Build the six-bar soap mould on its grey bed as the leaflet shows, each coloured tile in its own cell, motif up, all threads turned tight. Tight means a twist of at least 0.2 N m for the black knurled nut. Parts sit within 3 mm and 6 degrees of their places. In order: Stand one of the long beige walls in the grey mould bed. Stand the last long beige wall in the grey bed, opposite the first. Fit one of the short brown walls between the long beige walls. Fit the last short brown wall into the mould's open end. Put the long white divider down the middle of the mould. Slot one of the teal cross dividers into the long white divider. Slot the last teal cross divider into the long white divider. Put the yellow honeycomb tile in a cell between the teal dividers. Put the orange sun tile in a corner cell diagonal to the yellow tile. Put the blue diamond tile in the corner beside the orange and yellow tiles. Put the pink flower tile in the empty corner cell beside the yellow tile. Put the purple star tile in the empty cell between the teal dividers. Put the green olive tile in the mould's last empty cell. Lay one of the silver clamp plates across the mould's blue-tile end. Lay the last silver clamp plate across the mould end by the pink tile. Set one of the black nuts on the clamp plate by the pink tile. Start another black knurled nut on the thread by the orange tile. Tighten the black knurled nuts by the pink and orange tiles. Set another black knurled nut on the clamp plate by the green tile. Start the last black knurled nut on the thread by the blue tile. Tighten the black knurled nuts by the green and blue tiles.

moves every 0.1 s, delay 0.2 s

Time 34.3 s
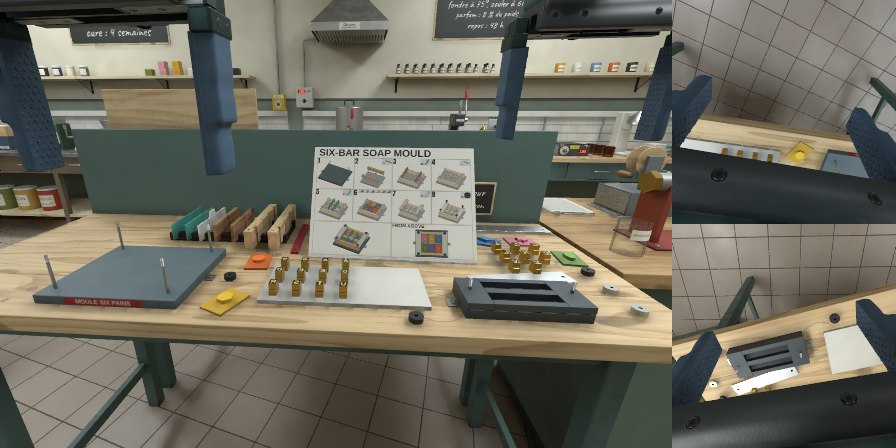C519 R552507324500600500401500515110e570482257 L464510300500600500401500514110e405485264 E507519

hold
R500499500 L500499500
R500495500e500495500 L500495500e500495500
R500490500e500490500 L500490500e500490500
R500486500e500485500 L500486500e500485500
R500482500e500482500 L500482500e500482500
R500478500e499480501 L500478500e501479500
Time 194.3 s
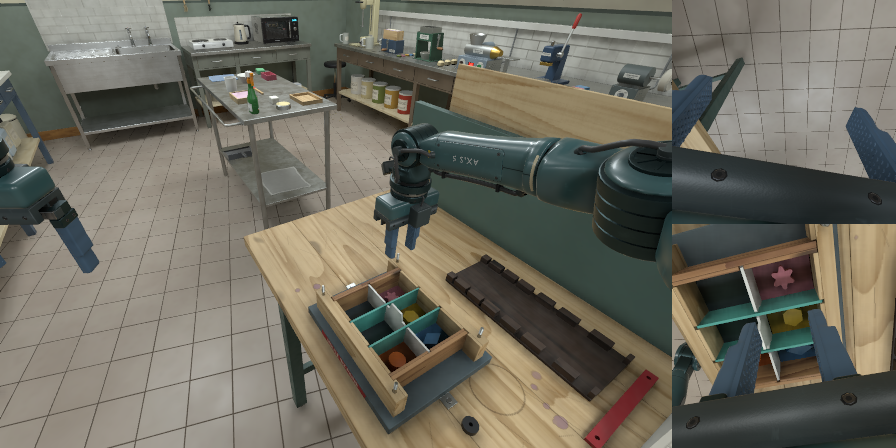C536 R530604370500600500587500549039e566537306 L404573325500600500400500502110e368521259 E500536

R501456499
R505460497499498500500
R512465495499496500500
R523473490500492501500
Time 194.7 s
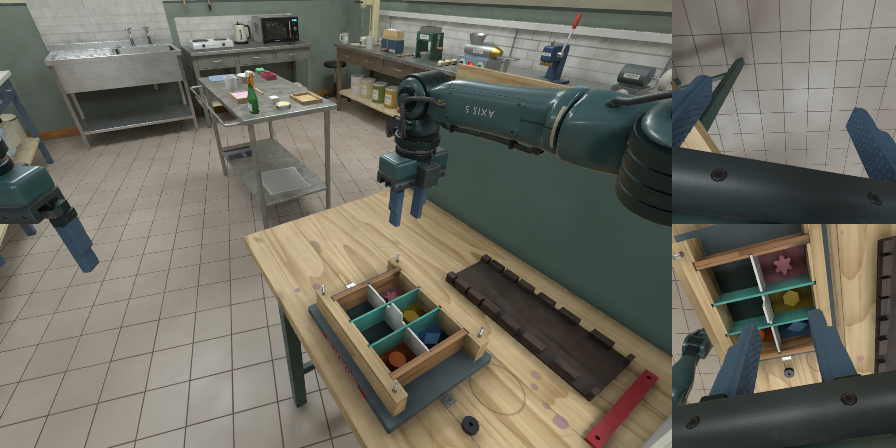C536 R530585370500600499587500549039e566527305 L404572325500600500400500502110e368522259 E500536

R533481485500489501500
R545489479499485502500
R553496476499482502500
R557500474499481502500e552499473
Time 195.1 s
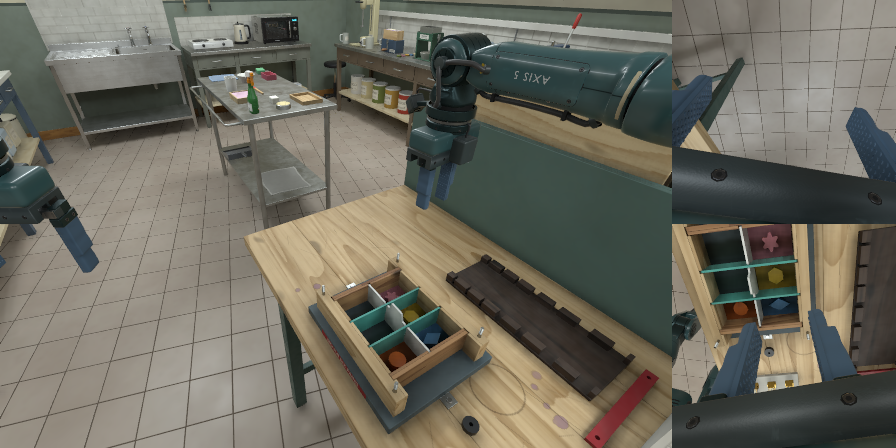C536 R541575365499600499580501560039e576521301 L404572325500600500400500502110e368522259 E500536

R558500473499480502500e548501470
R558500472499480503500e546505467
R558501472499480503500e541508466
R558501473499480502500
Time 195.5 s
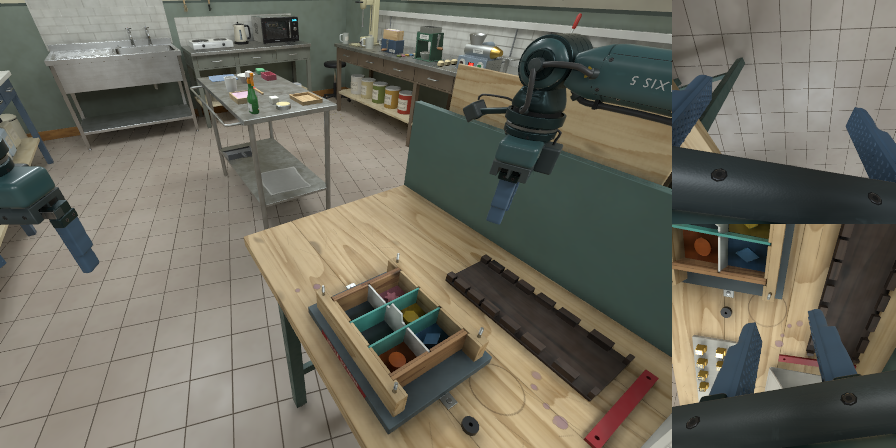C536 R565574353496600498559504581039e598521289 L404573325500600500400500502110e368522259 E500536

R558501473499480502500
R558500473500480503500
R558500473500481503500
R557500473500481503500
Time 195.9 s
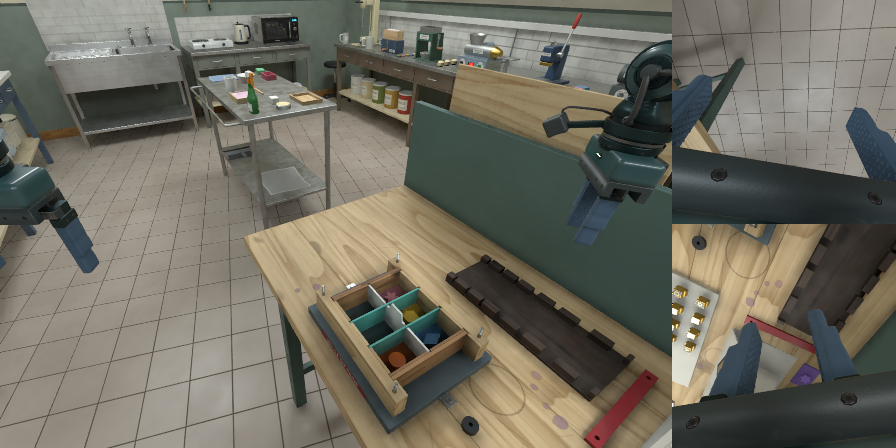C536 R590575340493600495532507594039e614525273 L404573325500600500400500502110e368522259 E500536

R558501473500480503500
R558501473500480503500
R558500473501480503500
R558500473501480503500e508504479
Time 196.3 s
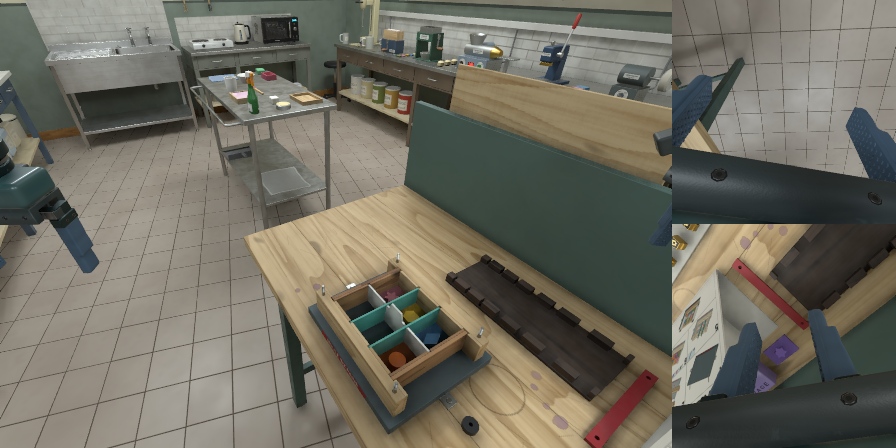C536 R615575328489599494504507600039e623530259 L404573325500600500400500502110e368522259 E500536

R557501473501480503500
R555502474501481503500
R551506476501482502500
R543513481501485502500
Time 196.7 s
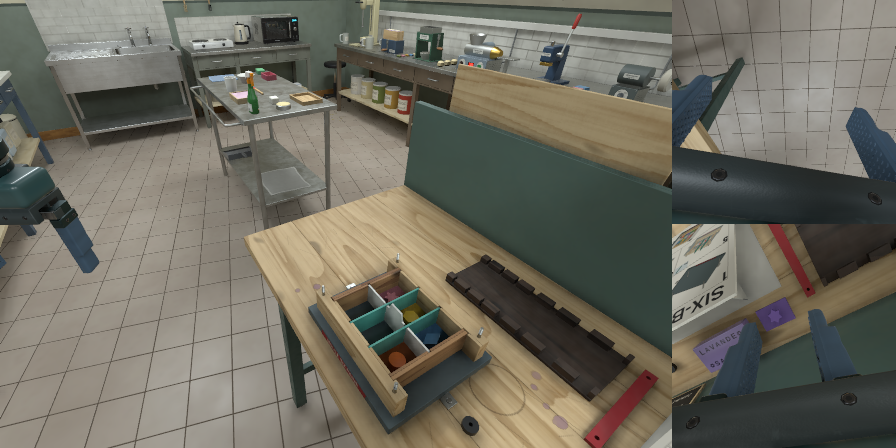C536 R639575316486599492474504597039e627533250 L404573325500600500400500502110e368522259 E500536

R533522486501489502500
R520533491501493501500
R510541495500496500500
R504546499
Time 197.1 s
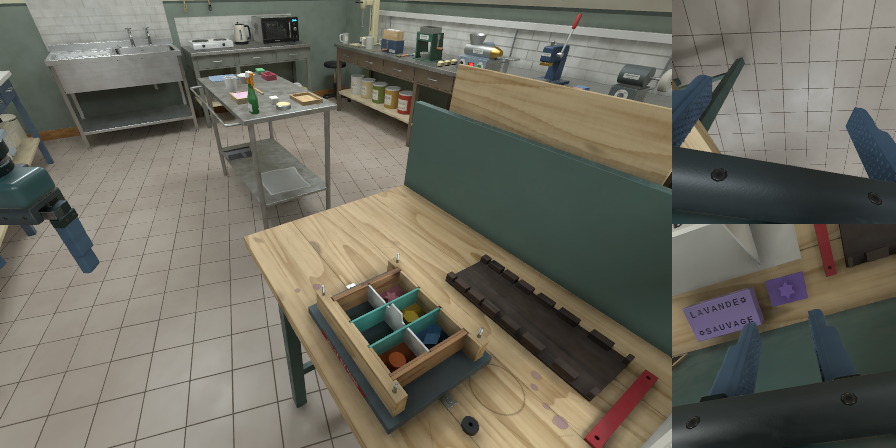C536 R656582308484598491456501590039e628535248 L404573325500600500400500502110e368522259 E500536

R501547501
R500548500
R500549500
R500549500e498507509
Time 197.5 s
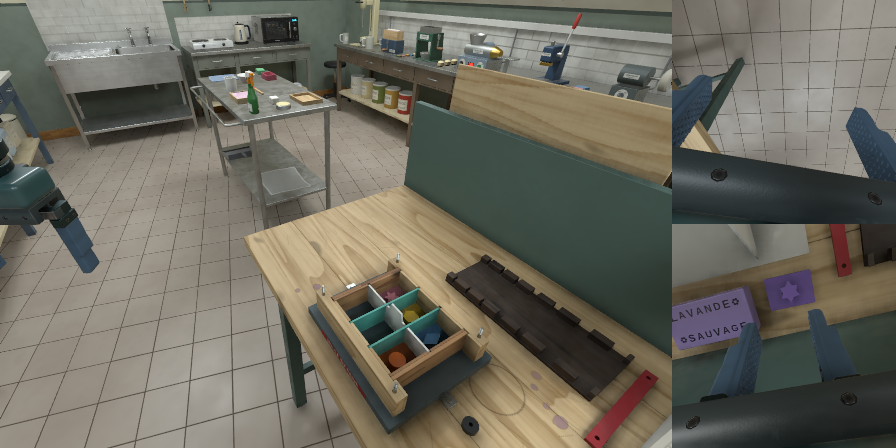C536 R658602306485598490454502589039e628539248 L404573325500600500400500502110e368522259 E500536

R500546500
R500540501501500500500
R500534500
R500524500
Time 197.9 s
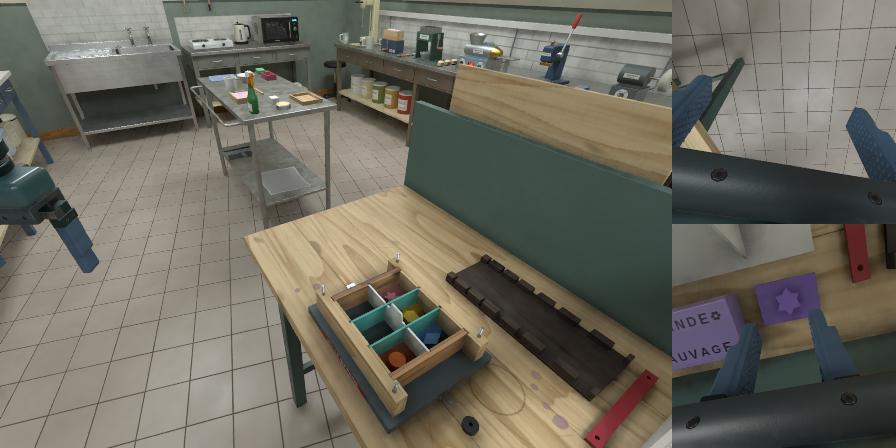C536 R658622306485598490454502589039e627543252 L404573325500600500400500502110e368522259 E500536

R500514500
R500506500
hold
R500500500
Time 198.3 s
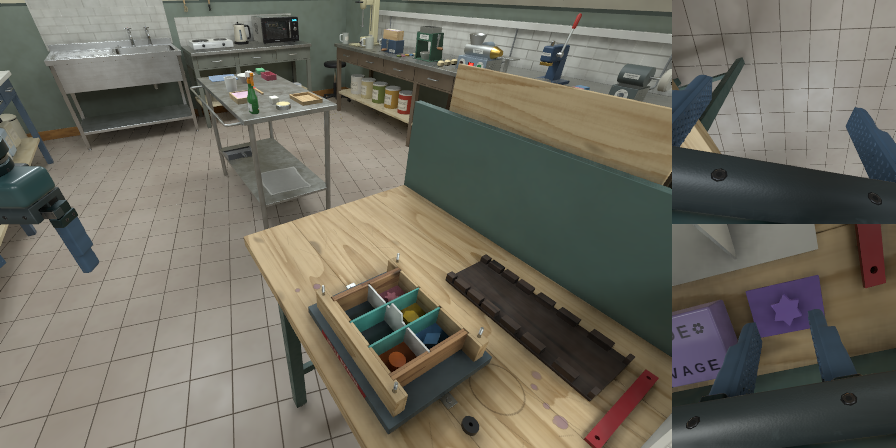C536 R658631306485598490454501589039e625547256 L404573325500600500400500502110e368522259 E500536

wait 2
Re499496502
hold
Re498493505
hold
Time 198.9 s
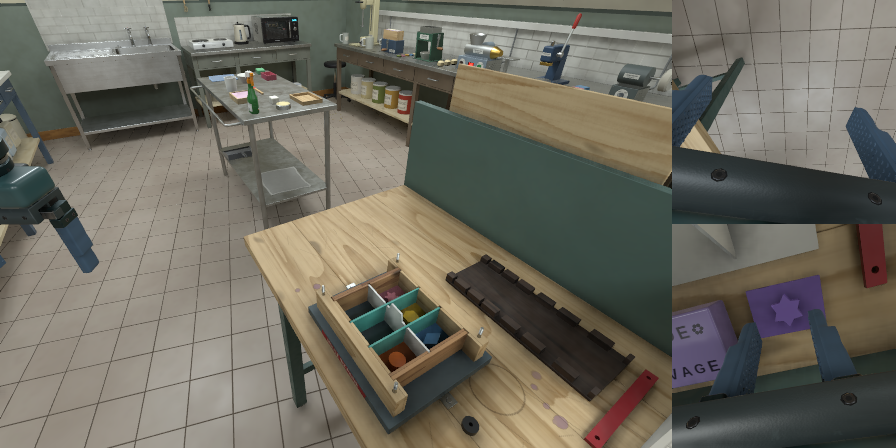C536 R658632306485598490454501589039e625547256 L404573325500600500400500502110e368522259 E500536

Re498493506
Re498493507
hold
hold
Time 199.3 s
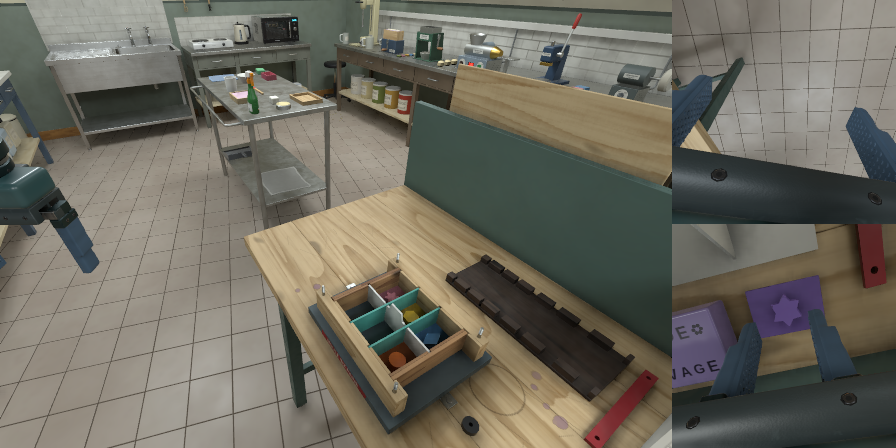C536 R658632306485598490454501589039e625544258 L404573325500600500400500502110e368522259 E500536

hold
R501504500
R501508500
R500515500
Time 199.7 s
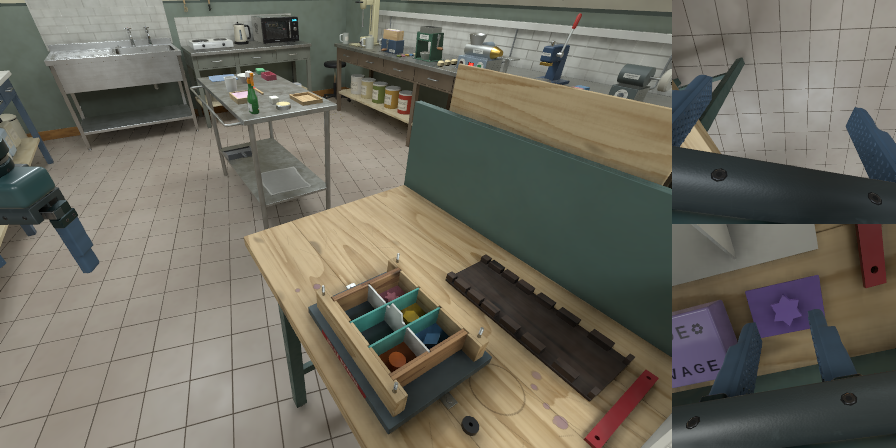C536 R658632306485598491454501589039e624543259 L404573325500600500400500502110e368522259 E500536

R500520500
R500521500501500500500e497516503
R500520500e497516501
R500518500e496515503
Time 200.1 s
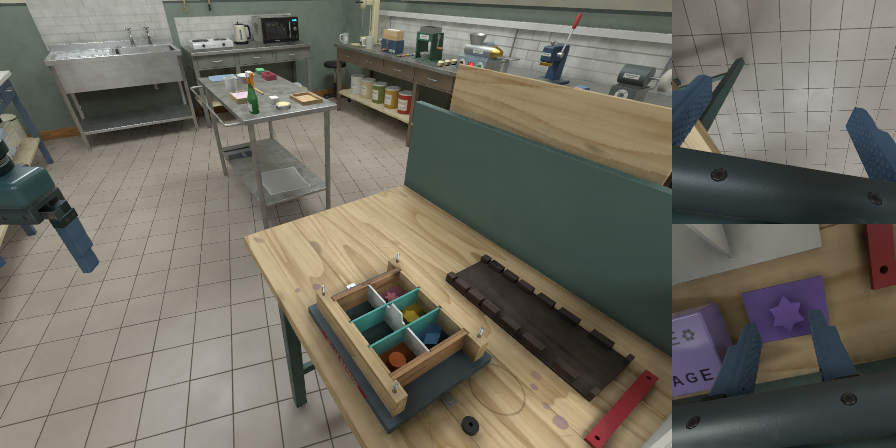C536 R658637306485598490454501589039e623547262 L404573325500600500400500502110e368522259 E500536

R499515501e495513504
R500510500
R501506500
hold
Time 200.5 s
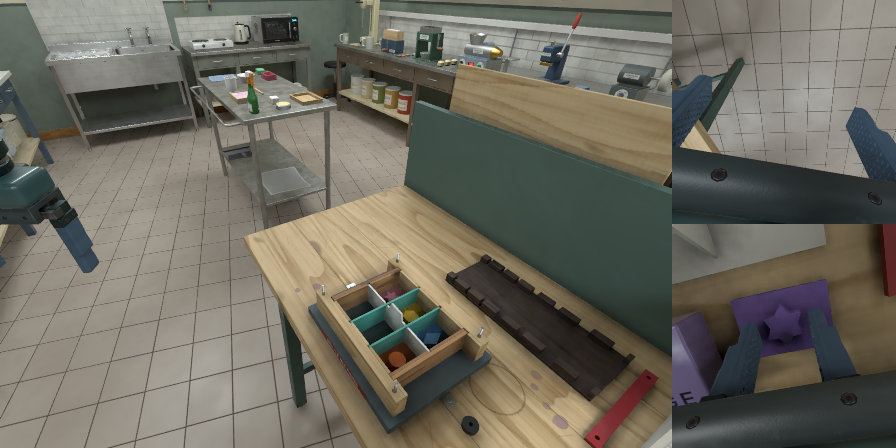C536 R658645306485598491454501589039e621553263 L404573325500600500400500502110e368522259 E500536

hold
hold
R500500499500501499461
hold
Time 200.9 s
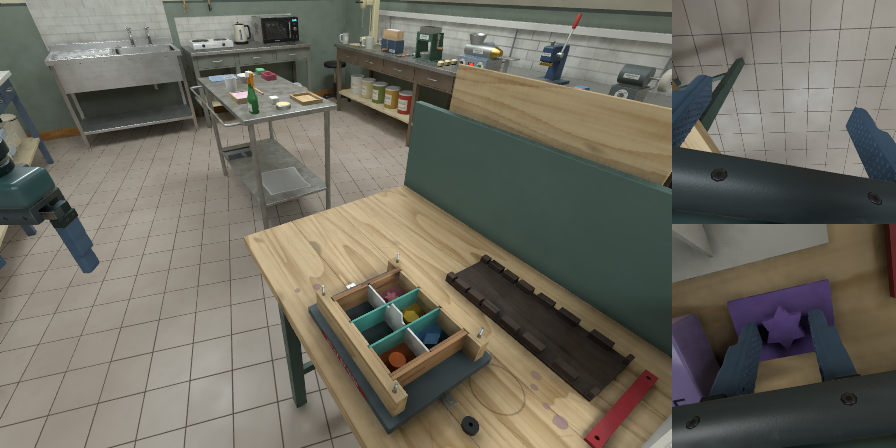C536 R658647306485598491454501589039e621555264 L404573325500600500400500502110e368522259 E500536

R500500500500500500500
hold
hold
hold
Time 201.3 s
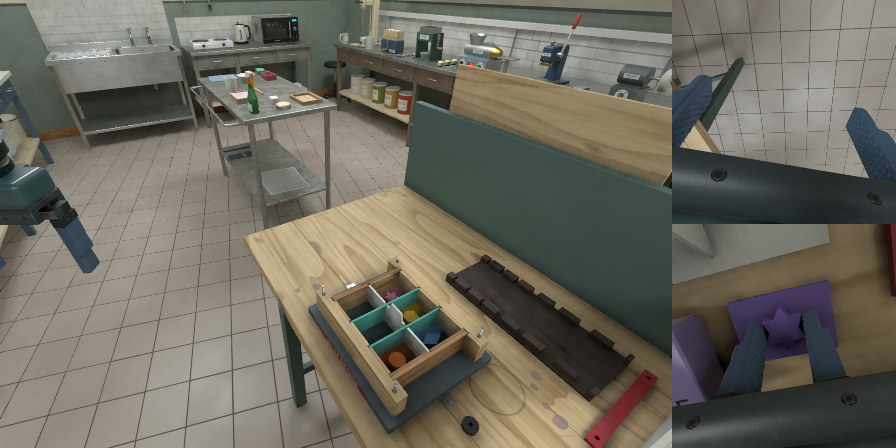C536 R658647306486599491454501589030e621555264 L404573325500600500400500502110e368522259 E500536

R500495500
R500490500
R500481499e508489487
R500472499
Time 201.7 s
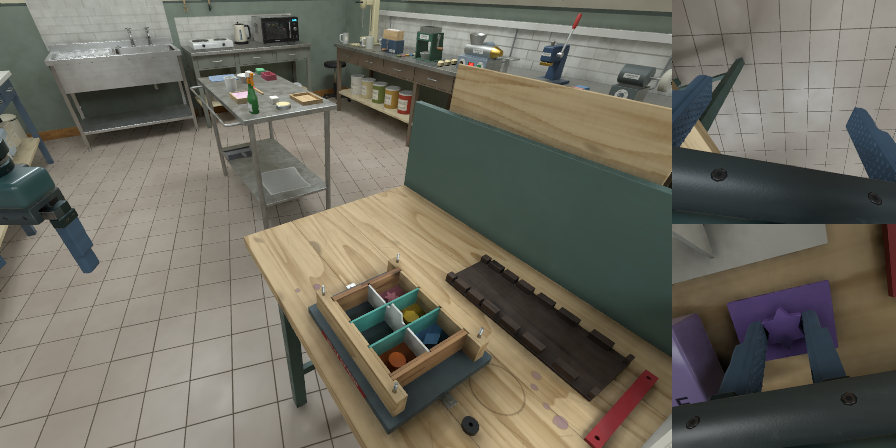C536 R658645306486599491454501589030e621554264 L404573325500600500400500502110e368522259 E500536

R501463500
R500458500
R500456499
R500456499
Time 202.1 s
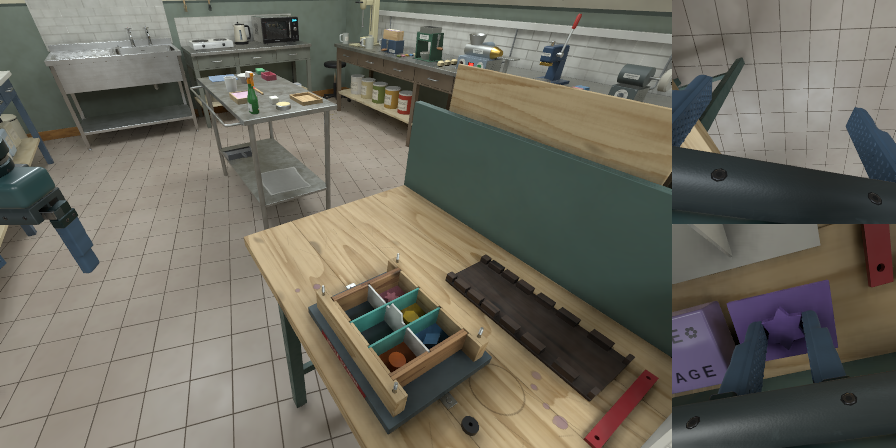C536 R658632306486599492454501589030e625548257 L404573325500600500400500502110e368522259 E500536

R500455499
R500455500
R500455500
R500455500
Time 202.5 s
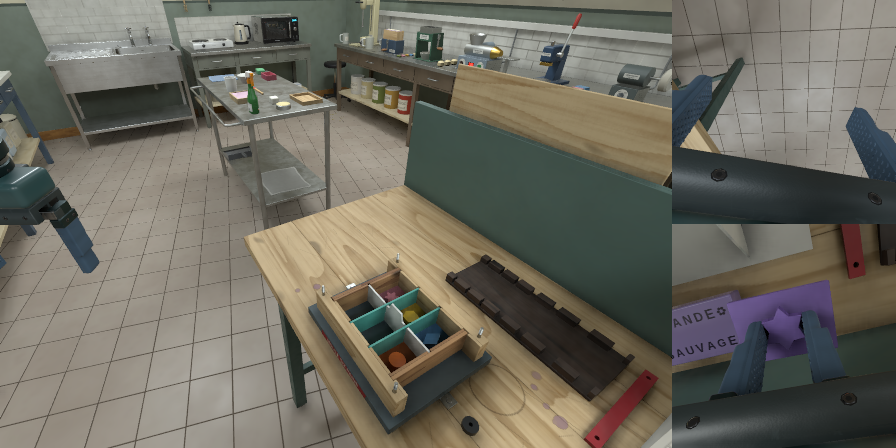C536 R658613306485599492454501589030e628542249 L404573325500600500400500502110e368522259 E500536

R500456499
R500456499
R499456500
R496458501e499488502
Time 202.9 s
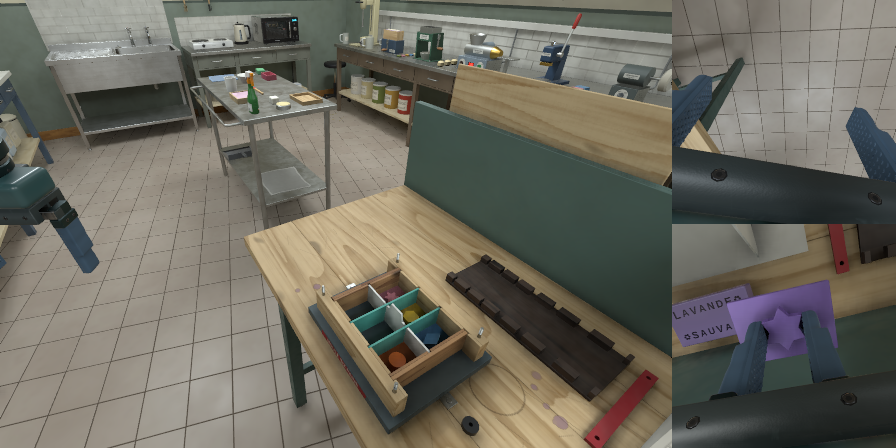C536 R658594306485599492455501589030e628538246 L404573325500600500400500502110e368522259 E500536

R488464503499503499500e499489499
R478471505500507499500e500492495
R465480509500511499500e502499493
R454489512500514499500e502502494
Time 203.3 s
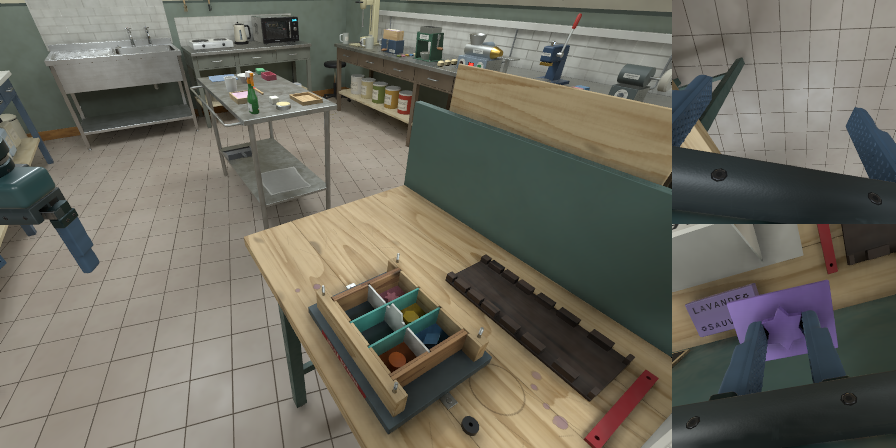C536 R655577307486599492457501590030e628534246 L404573325500600500400500502110e368522259 E500536

R445496514499517498500
R439499516500519499500
R437500517501520499500
R436501517501520499500
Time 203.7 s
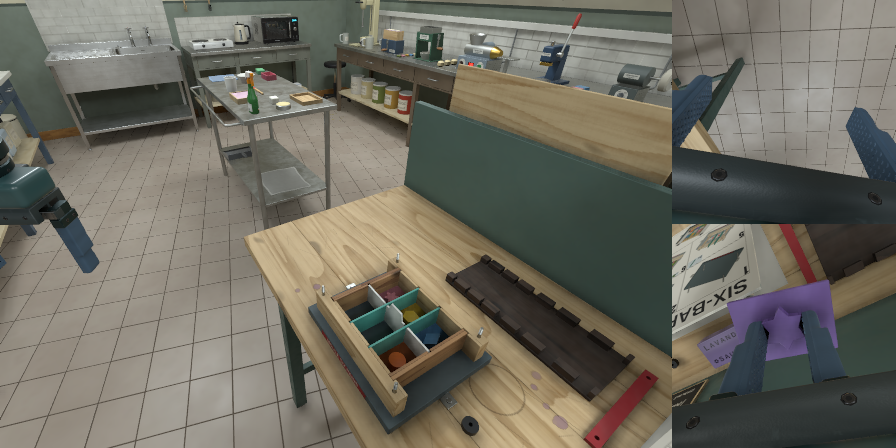C536 R634573313487599495478502598030e628534243 L404573325500600500400500502110e368522259 E500536

R436501518501520500500
R436502518500520501500e493487520
R436501517501520501500e491487524
R436500517501520500500
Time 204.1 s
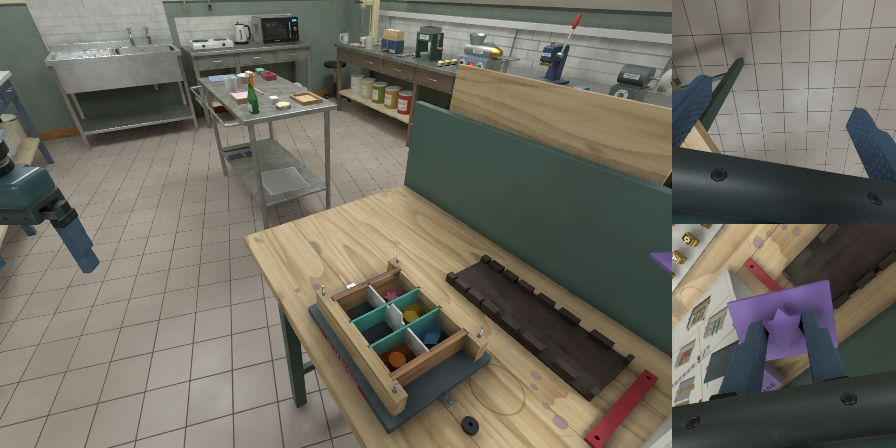C536 R607573321488599500508501600030e627532247 L404573325500600500400500502110e368522259 E500536

R436501518501520500500
R436502518501520501500
R435502518501520501500e478483535
R435501517501520501500e473481536
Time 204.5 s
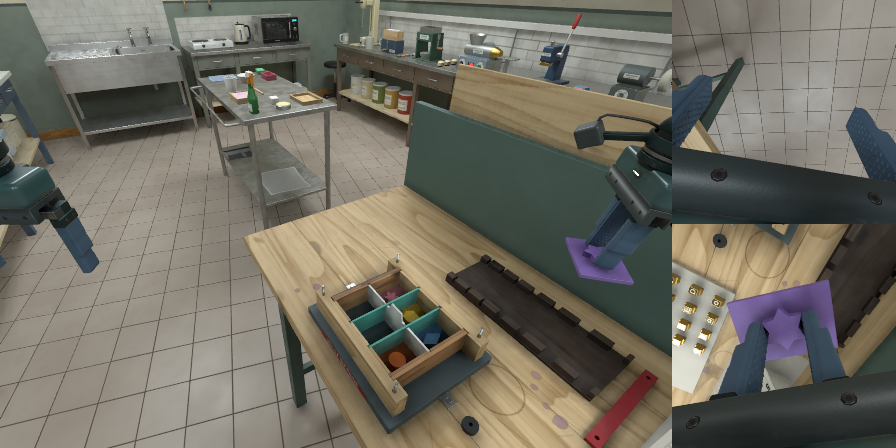C536 R580573329490599504537500593030e623526259 L404573325500600500400500502110e368522259 E500536

R436500518502520502500e468482537
R436501518502520502500
R436501518501520502500
R437502517501520502500
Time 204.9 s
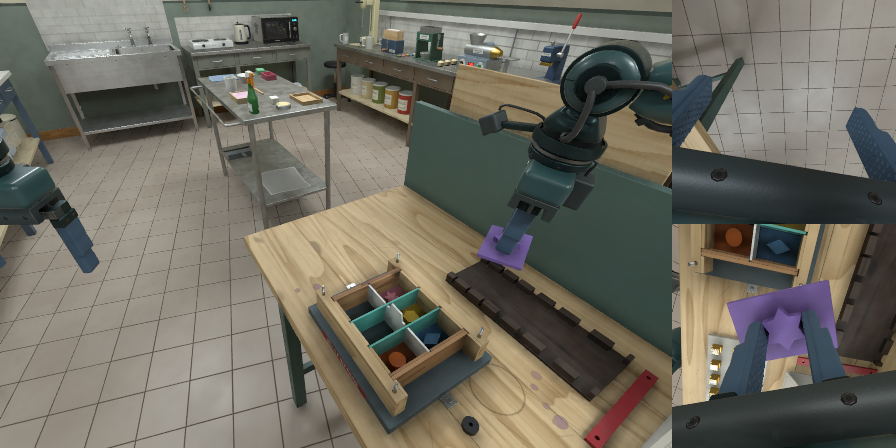C536 R553573336490599509562499578030e612519275 L404573325500600500400500502110e368522259 E500536

R442506515502518502500
R449511513502516502500
R462520511501512502500e468501519
R474530508501508502500
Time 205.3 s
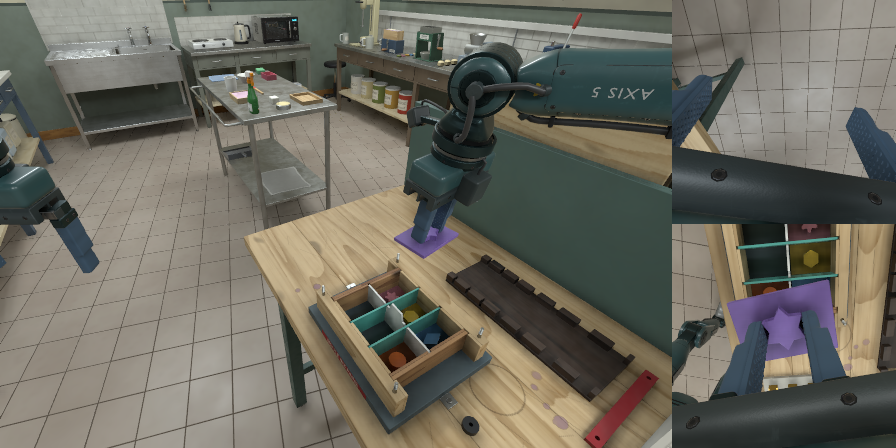C536 R528575343492599513581499558030e594515289 L404573325500600500400500502110e368522259 E500536

R487539505501505501500
R495546502
R499549501
R500549500
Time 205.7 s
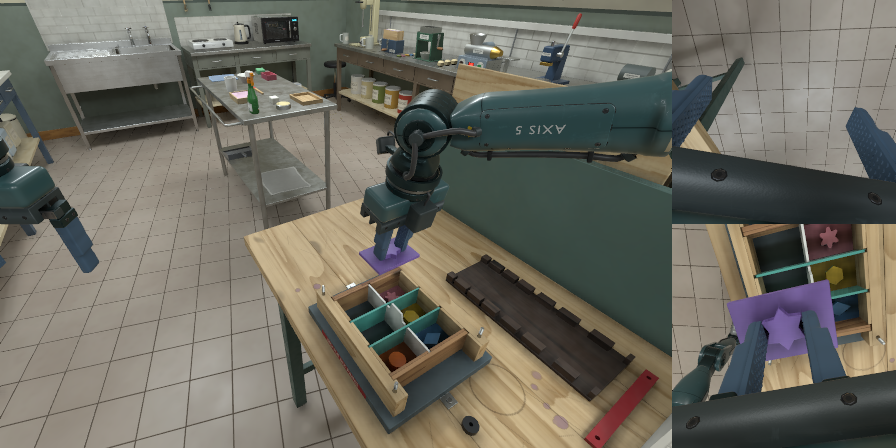C536 R519589347492599515587500549030e584517297 L404573325500600500400500502110e368522259 E500536

R500549500
R500547500e494521507
R500541500e493518506
R500533500e493516505
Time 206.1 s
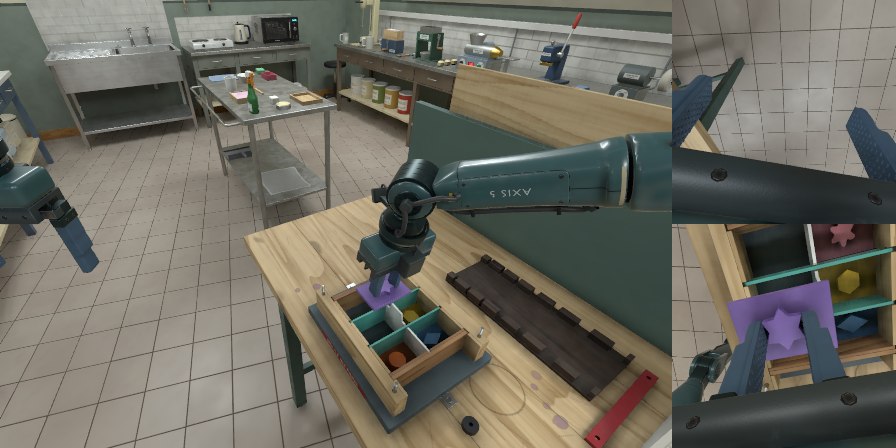C536 R518610347492599515587500549030e582528300 L404573325500600500400500502110e368522259 E500536

R500523500
R500515500
R500507500
hold
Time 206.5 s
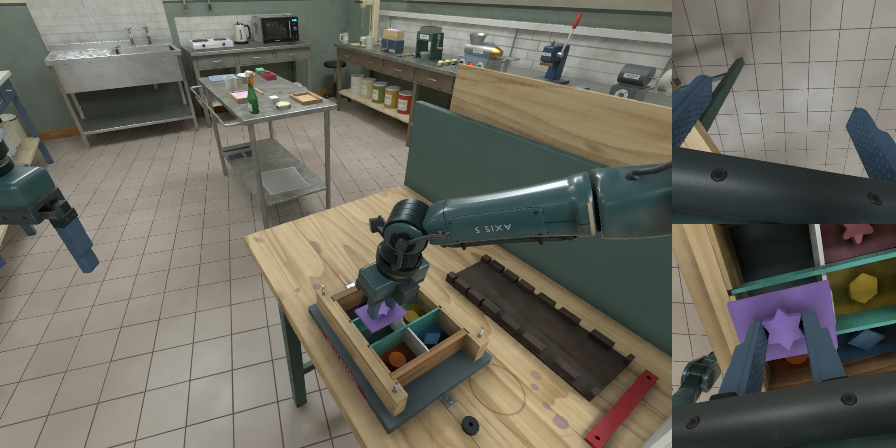C536 R518623346492599515587500549030e580534302 L404573325500600500400500502110e368522259 E500536

hold
R500500500
R500502501
R500504500
R500506500
R499507500
